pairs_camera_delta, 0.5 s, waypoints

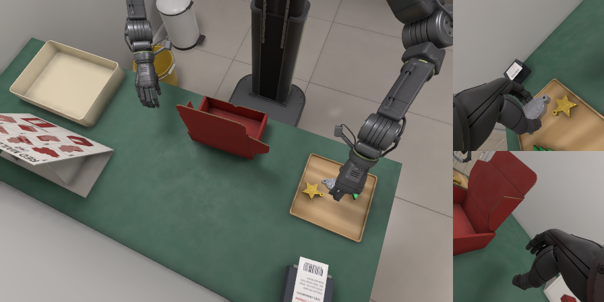R -228 -173 867, 11 65 75, 3 75 -66, 52, tips 13 7 105, 18 72 105, 3 72 105, -10 72 102, -23 74 92. L 310 97 738, 10 36 93, 45 -85 28, 32, tips 13 -16 105, 20 -60 105, 5 -60 105, -9 -35 47, -18 -35 43. Base. Camera 869, -9 -35 -93

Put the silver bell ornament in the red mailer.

R: position x=+0 y=+0 z=+0 grip=+1 thumb thumb_x=+0 thumb_y=+0 thumb_z=+0 index index_x=+0 index_y=+1 index_z=+0 middle middle_x=+0 middle_y=+0 middle_z=+0 little little_x=+0 little_y=+1 little_z=+0 | L: position x=-80 y=-110 z=+49 rotation rx=+0.8 ry=-0.5 rz=-0.5 grip=-14 thumb thumb_x=+1 thumb_y=-15 thumb_z=-3 index index_x=-1 index_y=+7 index_z=-1 middle middle_x=+0 middle_y=+7 middle_z=-2 ring ring_x=+0 ring_y=+0 ring_z=+0 little little_x=+1 little_y=+1 little_z=+1 | base forward=+0 left=+0 turn_left=+0.0
